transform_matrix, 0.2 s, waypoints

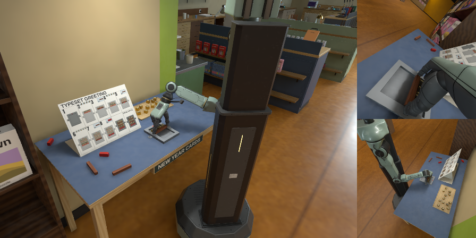R 128 402 41, 3 -4 -100, -65 76 -4, 67, tips 20 -2 149, 19 114 151, 8 54 76, -14 51 68. Base. Camera -1082 460 835, 85 -12 -51, -11 -99 4
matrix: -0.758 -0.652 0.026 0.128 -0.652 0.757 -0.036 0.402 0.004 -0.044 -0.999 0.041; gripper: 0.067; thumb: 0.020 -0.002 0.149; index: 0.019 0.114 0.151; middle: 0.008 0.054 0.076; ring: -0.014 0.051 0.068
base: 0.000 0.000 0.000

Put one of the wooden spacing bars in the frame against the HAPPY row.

matrix: -0.758 -0.651 0.026 0.127 -0.652 0.757 -0.034 0.403 0.002 -0.043 -0.999 0.041; gripper: 0.052; thumb: 0.019 0.012 0.151; index: 0.019 0.105 0.153
